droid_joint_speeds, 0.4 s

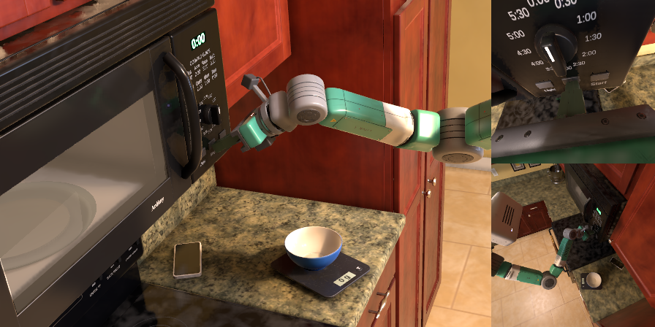R joints 37 53 -63 101 -163 70 38, 688 67 491, 86 7 -50, 8 -100 0, 0. Torso joints 505. Camera 16 1185 1109, 43 -78 -45, -89 -44 -10

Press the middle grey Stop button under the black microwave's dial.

[0.11, -0.03, -0.12, 0.20, -0.03, 0.09, 0.09, 1.00, 0.003]
